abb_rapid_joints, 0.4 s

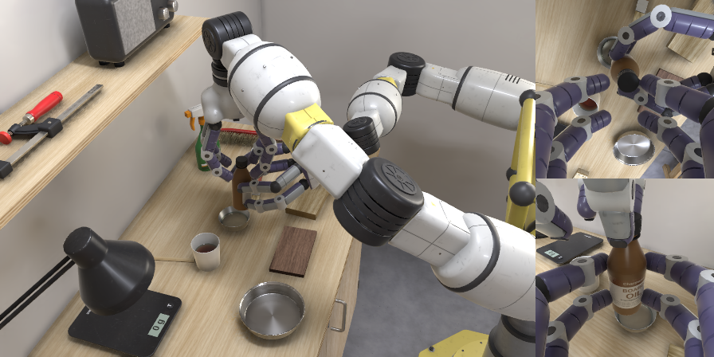R joints 97 10 -85 101 -153 55 -16, 803 274 134, 74 63 -24, 64 -77 -1, 41, tips 30 -31 232, 29 36 234, -29 35 233, -29 -30 233. L joints 129 23 -106 58 -60 108 -116, 796 301 231, 0 0 -100, -87 -48 0, 42, tips 30 34 234, 29 -33 234, -29 -33 234, -29 33 234. Torso joints 406. Camera 298 1225 1017, 33 -71 -62, -92 -39 -4
T_ROB_R: MoveAbsJ [96.7,9.8,-84.9,101.3,-152.6,54.8,-16.2], vmax, fine, tool0;
T_ROB_R: g_MoveTo 41.3;
T_ROB_R: Set_thumb [29.8,-30.7,232.5];
T_ROB_R: Set_index [29.5,36.2,233.7];
T_ROB_R: Set_middle [-29.5,35.2,233.4];
T_ROB_R: Set_ring [-29.5,-30.3,232.8];
T_ROB_L: MoveAbsJ [129.1,23.5,-106.5,58.4,-60.1,107.7,-116.4], vmax, fine, tool0;
T_ROB_L: g_MoveTo 41.6;
T_ROB_L: Set_thumb [29.6,33.8,234.4];
T_ROB_L: Set_index [29.5,-33.4,234.3];
T_ROB_L: Set_middle [-29.5,-32.7,234.2];
T_ROB_L: Set_ring [-29.5,32.6,234.2];
Set_torso [406.1];

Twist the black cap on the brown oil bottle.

T_ROB_R: g_MoveTo 26.6;
T_ROB_R: Set_thumb [29.7,0.0,219.5];
T_ROB_R: Set_index [29.5,-17.3,207.1];
T_ROB_R: Set_middle [-29.5,-14.2,211.1];
T_ROB_R: Set_ring [-29.5,15.4,211.9];
T_ROB_L: MoveAbsJ [126.8,22.8,-103.0,55.4,-63.3,109.5,-140.9], vmax, fine, tool0;
T_ROB_L: g_MoveTo 41.7;
T_ROB_L: Set_thumb [29.5,34.3,235.0];
T_ROB_L: Set_index [29.5,-34.0,233.6];
T_ROB_L: Set_middle [-29.5,-33.9,234.2];
T_ROB_L: Set_ring [-29.5,32.8,234.3];
